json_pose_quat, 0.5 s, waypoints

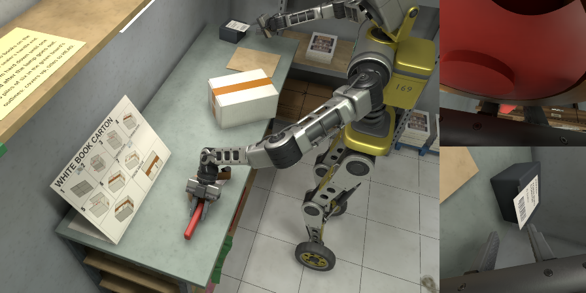R 614 -538 97, 73 -42 -53, 57 -5 82, 45. L 439 563 25, -2 64 -77, -100 -3 1, 30. Base. Camera 130 1109 1082, 26 -61 -75, -92 -39 0
{"right": {"position": [0.614, -0.538, 0.097], "rotation": [0.444, 0.700, 0.526, 0.189], "gripper": 0.045}, "left": {"position": [0.439, 0.563, 0.025], "rotation": [0.234, -0.673, 0.657, 0.247], "gripper": 0.030}, "base": [0.000, 0.000, 0.000]}

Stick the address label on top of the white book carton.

{"right": {"position": [0.613, -0.538, 0.097], "rotation": [0.444, 0.700, 0.526, 0.188]}, "left": {"position": [0.438, 0.562, 0.024], "rotation": [0.234, -0.671, 0.660, 0.244], "gripper": 0.060}}
